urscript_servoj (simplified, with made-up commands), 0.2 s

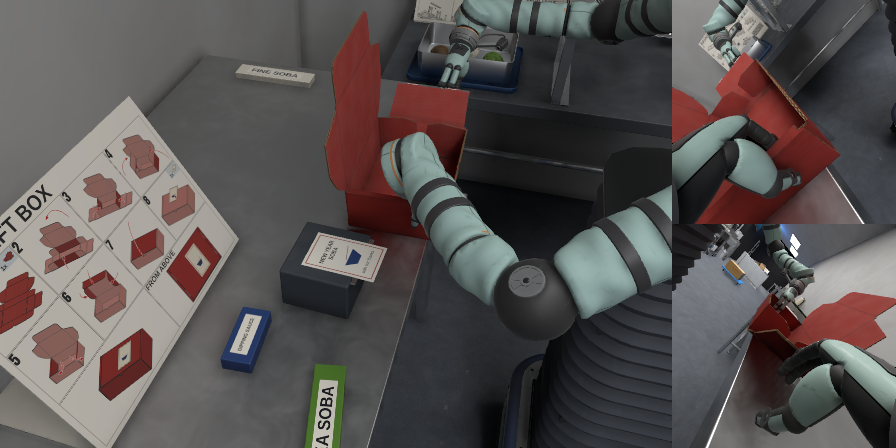R joints 29 53 -12 67 144 -97 -58, 486 -346 841, 7 38 -92, 18 91 38, 44, tips 13 11 105, 18 68 105, 3 67 105. L joints 55 42 -53 94 101 -73 -16, 476 70 840, 1 4 -100, -7 100 4, 3, tips 11 -29 104, 17 -44 105, 3 -45 105. Torso joints 245. Base. Camera 366 887 1556, 22 -71 -67, -96 -29 -1
right: servoj([0.4990, 0.9254, -0.2136, 1.1758, 2.5104, -1.6969, -1.0207])
right: rq_move(116)
right: set_thumb([0.013, 0.011, 0.105])
right: set_index([0.018, 0.068, 0.105])
right: set_middle([0.003, 0.067, 0.105])
left: servoj([0.9600, 0.7266, -0.9192, 1.6365, 1.7693, -1.2770, -0.2747])
left: rq_move(246)
left: set_thumb([0.011, -0.029, 0.104])
left: set_index([0.017, -0.044, 0.105])
left: set_middle([0.003, -0.045, 0.105])
set_torso([0.245])
set_base([0.000, 0.000, 0.0000])

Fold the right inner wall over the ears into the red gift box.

right: servoj([0.4865, 0.9440, -0.2132, 1.2922, 2.4899, -1.6422, -0.9502])
right: rq_move(115)
right: set_middle([0.003, 0.068, 0.105])
left: servoj([0.9610, 0.7261, -0.9202, 1.6362, 1.7690, -1.2780, -0.2735])
left: rq_move(255)
left: set_thumb([0.017, -0.067, 0.081])
left: set_index([0.015, -0.017, 0.088])
left: set_middle([0.004, -0.032, 0.098])
